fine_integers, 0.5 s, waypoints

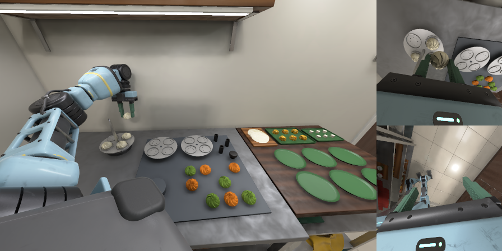R 314 -386 1153, 0 0 -100, 0 -100 0, 110. L 331 725 1013, -14 -16 -98, 73 -69 1, 43. Base. Head 49 32. Camera 181 68 1313, 56 64 -52, 75 -66 0
31427,-38591,115331,-31412,-11,-4,11000,33146,72495,101326,27856,11964,-3011,4265,0,0,0,8513,5514

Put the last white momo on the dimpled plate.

31400,-38589,115331,-31416,-11,-1,11000,24718,77605,94810,27241,13225,-2833,4184,-13,8,0,8508,5513
